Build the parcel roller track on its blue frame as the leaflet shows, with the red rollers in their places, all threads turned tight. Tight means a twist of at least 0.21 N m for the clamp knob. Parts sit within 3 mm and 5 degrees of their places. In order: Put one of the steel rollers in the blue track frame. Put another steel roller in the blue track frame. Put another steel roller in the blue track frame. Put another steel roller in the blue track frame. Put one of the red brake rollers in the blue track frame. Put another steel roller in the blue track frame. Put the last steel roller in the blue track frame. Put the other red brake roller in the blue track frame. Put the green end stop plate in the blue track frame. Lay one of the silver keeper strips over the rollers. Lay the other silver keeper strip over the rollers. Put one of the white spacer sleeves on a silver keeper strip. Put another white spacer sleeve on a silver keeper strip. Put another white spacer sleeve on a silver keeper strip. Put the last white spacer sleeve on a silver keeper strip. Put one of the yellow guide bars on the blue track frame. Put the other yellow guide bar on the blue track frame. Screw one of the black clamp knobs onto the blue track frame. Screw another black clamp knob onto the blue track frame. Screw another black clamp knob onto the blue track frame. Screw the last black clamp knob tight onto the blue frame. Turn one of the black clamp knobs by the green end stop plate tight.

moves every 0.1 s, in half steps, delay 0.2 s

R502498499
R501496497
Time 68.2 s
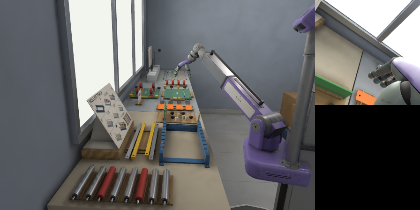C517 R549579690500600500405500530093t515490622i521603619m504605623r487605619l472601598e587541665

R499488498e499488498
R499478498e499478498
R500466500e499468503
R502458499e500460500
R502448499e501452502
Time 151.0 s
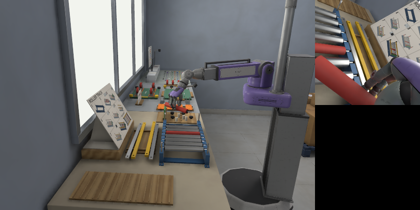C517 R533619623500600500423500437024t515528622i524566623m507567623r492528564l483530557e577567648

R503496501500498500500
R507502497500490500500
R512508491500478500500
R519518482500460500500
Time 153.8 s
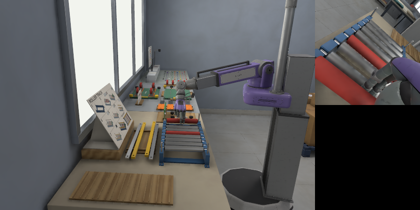C517 R543638612500600500492500400024t515527622i524566623m506567623r492528564l483530557e565583645

R503530503500502500500t501500500i500501500m500501500r500500501l500500501
R501520502t500499500r500500501l500499500
Ri500501500m500501500r499500500l501500500
Rt500500499m500501500r500500499
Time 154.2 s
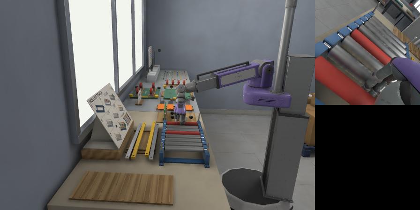C517 R543645612500600500491500400027t515526622i524567623m507568623r492528565l482531557e566588645

Rt500499500i500501500m500502500
Rt500495500i500505500m500506500r501500500l500500501
Rt500496500i500506500m500507500r500500504l500500506
Ri499503500m500508500r499502509l500499507
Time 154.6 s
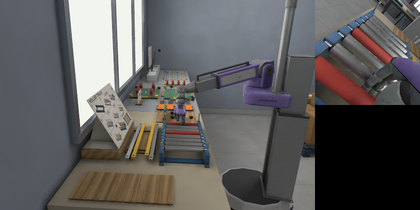C517 R543645612500600500491500400029t515525622i525569623m507568623r492528565l483531556e566589645

R502500499l500501507
Rt500501500m499508501r500501504
R502498499m499509502r500501503l500501503
R502484499r500501503l500501502
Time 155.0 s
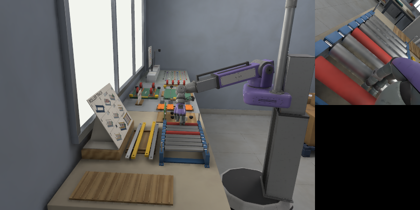C517 R543645612500600500491500400035t515521622i524573623m506570621r491530573l483531564e566589645

R501464502500502500500t500501500i500498500m500508502r500501504l500501506
R494442519500512500500t500505500i500494500m501503501
R486430544500526500500t500505500m501500500
R475442571500544500500t500502500i500498500m500498500
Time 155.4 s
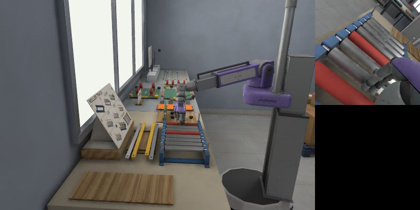C517 R543641612500600500490500401037t515523622i524572623m506577623r492531577l482532568e566586645

R469466595500558500500t501508498i500496499m500494499r500500498l500500499
R464482610500566500500t500501500i500499500m500497500r499500500l500501501
R462486610500568500500t500501500m500495500
R460488611503570501500m500495500
